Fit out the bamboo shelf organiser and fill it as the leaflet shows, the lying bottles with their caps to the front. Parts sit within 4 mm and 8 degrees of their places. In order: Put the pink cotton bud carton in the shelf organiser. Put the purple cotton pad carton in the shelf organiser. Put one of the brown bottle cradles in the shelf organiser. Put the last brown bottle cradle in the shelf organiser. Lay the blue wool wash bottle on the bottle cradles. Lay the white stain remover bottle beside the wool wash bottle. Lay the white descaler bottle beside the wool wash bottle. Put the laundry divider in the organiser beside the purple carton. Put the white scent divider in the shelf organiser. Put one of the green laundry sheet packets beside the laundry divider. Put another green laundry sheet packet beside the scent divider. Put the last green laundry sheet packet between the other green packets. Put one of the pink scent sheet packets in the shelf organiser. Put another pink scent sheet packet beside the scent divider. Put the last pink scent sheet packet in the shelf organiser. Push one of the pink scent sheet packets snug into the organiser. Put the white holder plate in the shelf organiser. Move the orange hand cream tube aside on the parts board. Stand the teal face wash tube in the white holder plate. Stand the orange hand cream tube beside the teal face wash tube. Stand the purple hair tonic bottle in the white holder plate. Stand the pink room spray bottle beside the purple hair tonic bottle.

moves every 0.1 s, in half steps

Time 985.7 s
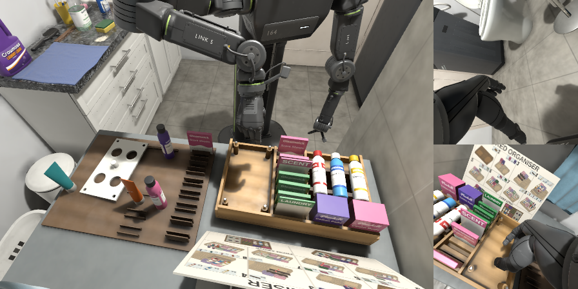C551 R523621353526596513476519405017t512519605i513560605m505537562r492534555l483533550e450557399 L635760478475587542412497453081t513510603i518411604m503410605r489410602l476412586e622647462

R378502546511498480500
R374510552491498475500
R372516556480500474500
R371524559473500475500e452614715
R375532554470500476500e485598709
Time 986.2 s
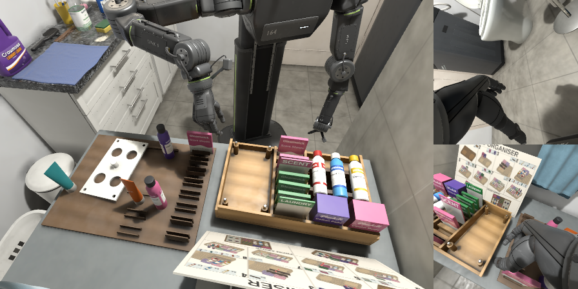C551 R497623362543590510481520404017t512519605i513560605m505537562r492534555l483533550e430579436 L635759478475587542412497453081t513510603i518411604m503410605r489410602l476412586e622647462

R400536545470500483500e506570673
R429538532469502490500e516548629
R463536519475502498500e516532578
R484532509481500502500
R498522505
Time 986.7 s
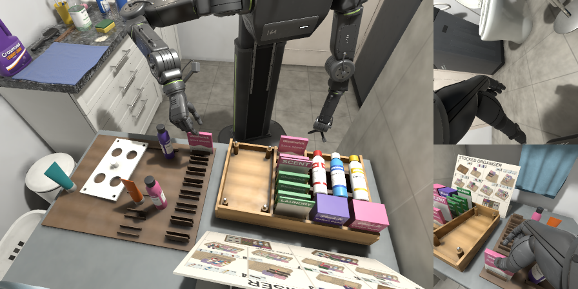C551 R482630368550586492482501402017t512519605i513560605m505537562r492534555l483533550e432590462 L635759478475587542412497453081t513510603i518411604m503410605r489410602l476412586e623647462

hold
R501502502498500501500
hold
hold
R502508504
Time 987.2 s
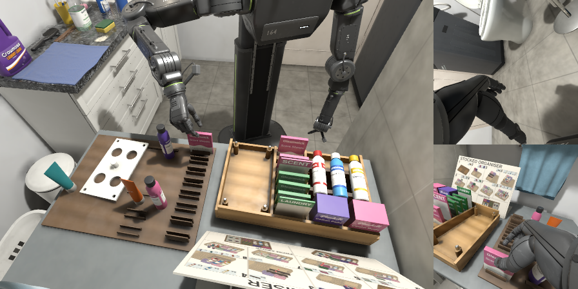C551 R482632368549587490482499402017t512519605i513560605m505537562r492534555l483533550e432590463 L635759478475587542412497453081t513510603i518411604m503410605r489410602l476412586e623647462

R503518503
R503526503
R503524501
R501514502
R501506502
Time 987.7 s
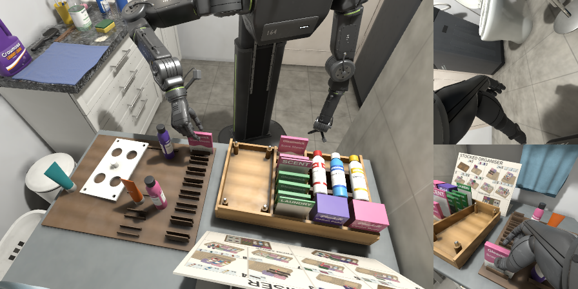C551 R482636368549587490482499402017t512519605i513560605m505537562r492534555l483533550e432590463 L635759478475587542412497453081t513510603i518411604m503410605r489410602l476412586e623647462

hold
Rt500504500i499497500
Rt500506500i499495500
Rt500506500i500495500
Rt500505500i500494500
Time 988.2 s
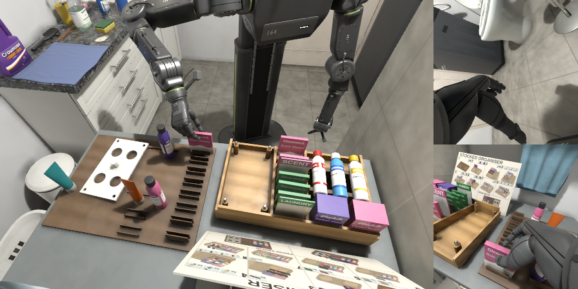C551 R482636368549587490482499402010t512523605i512556606m505537562r492534555l483533550e432590463 L635759478475587542412497453081t513510603i518411604m503410605r489410602l476412586e623647462

Rt500505500i501494500
Rt500505500i501494500
Rt500505500i501494500
Rt500505500i500494500
Rt500502499i500498499
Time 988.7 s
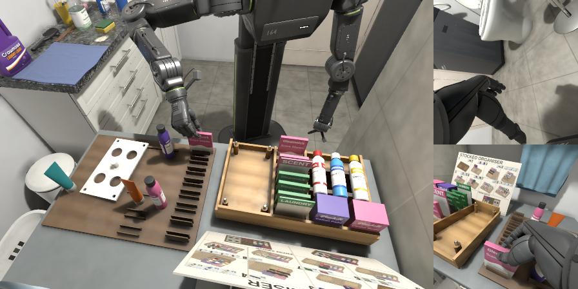C551 R482636368549587490482499402001t513529605i513549606m505537562r492534555l483533550e432590463 L635759478475587542412497453081t513510603i518411604m503410605r489410602l476412586e623647462

Rt500504498i500496498m500500499r500500499l500500499
R501496502i501497498m500500498r500500498
R501476502l500500498
R501450502502502499500m500500498r500501498e501498502
R501420502504502500500e498494501
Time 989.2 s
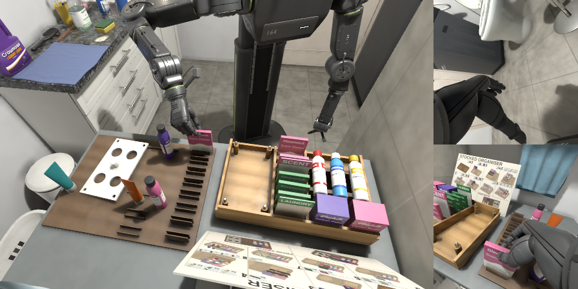C551 R482633368549587490482499402001t512529604i514549605m505537560r492534553l482533548e432590463 L635759478475587542412497453081t513510603i518411604m503410605r489410602l476412586e623647462

R502398499506500499500e496492491
R504380498508500499500e493486479
R507370497509498496500e490482463 Le500500500
R523366492511500495500e486472440
R541374484512498497500e485462414
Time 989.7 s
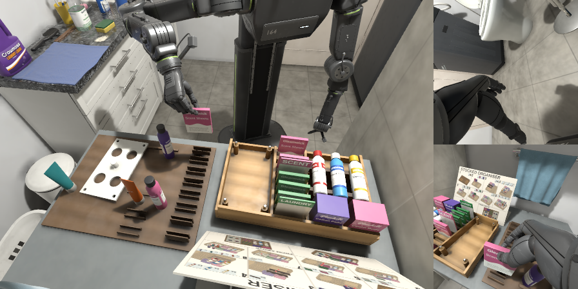C551 R483609368551586495481506402001t512529604i514549605m505537560r492534553l482533548e430587458 L635759478475587542412497453081t513510603i518411604m503410605r489410602l476412586e622647462

R571392472509500500500
R595416462
R615444454502500504500t501503499m500500499
R625468452
R631486454499502503500
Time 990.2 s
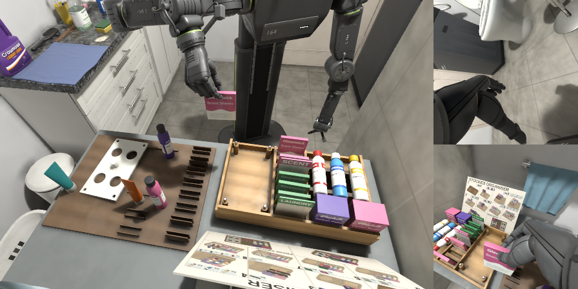C551 R502592360549587499481510402001t512529604i514549605m505537559r492534553l482533548e431573432 L635759478475587542412497453081t513510603i518411604m503410605r489410602l476412586e622647462

R633498460497502503500
R634508466497502503500
R634518472497502503500e576440376
R632532477 Le502500499
R628546482497502503500
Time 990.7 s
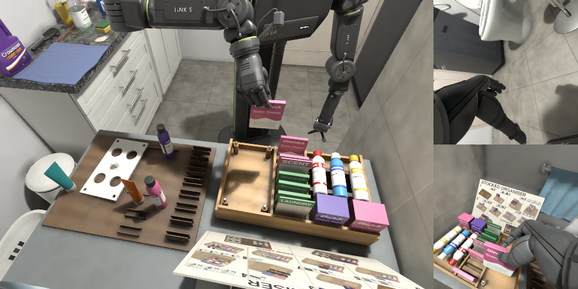C551 R531594353547588498480509402001t512529604i514549605m505537559r492534553l482533548e444560405 L635759478475587542412497453081t513510603i518411604m503410605r489410602l476412586e623647462

R614568486495500502500
R596588489491500500500
R567606494487500495500
R541612499486500493500e537552461
R519598503486500493500e519550478
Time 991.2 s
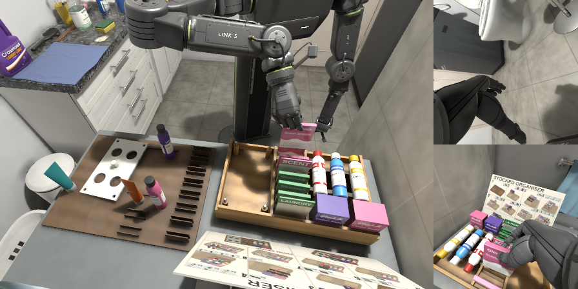C551 R550613350547588493479503402001t512529604i514549605m505537559r492534553l482533548e460563388 L635760478475587542412497453081t513510603i518411604m503410605r489410602l476412586e622647462

R506576504
R499546503
R499522503497500499500
hold
hold
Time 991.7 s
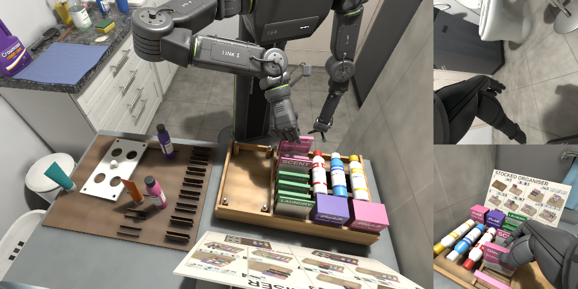C551 R551623350549587489479499402001t512529604i514549605m505537559r492534553l482533548e461568387 L635760478475587542412497453081t513510603i518411604m503410605r489410602l476412586e622647462

hold
R499500503500502500500
R498500501499506503500
R499502503499506503500
R501502502499508503500
